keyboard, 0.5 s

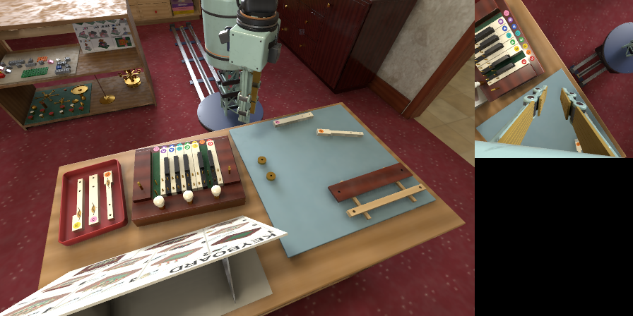R 41 436 533, -3 100 -1, 39 2 92, 38. Camera 1332, 2 78 62, 100 -2 0

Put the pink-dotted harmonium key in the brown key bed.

> d101 f22 w63 q35 l1
